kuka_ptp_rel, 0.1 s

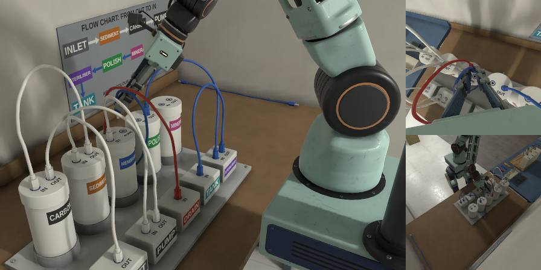R joints -24 28 -55 123 -101 -56 58, 523 -41 253, 47 39 -80, 64 -77 0, 14. Torso joints 431. Base. Camera -51 606 626, 43 -77 -48, -87 -49 1

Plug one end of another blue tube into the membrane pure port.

PTP_REL {A1 -4.31, A2 -2.07, A3 -1.74, A4 2.37, A5 1.39, A6 5.36, A7 4.14}
GRIP(0.3)
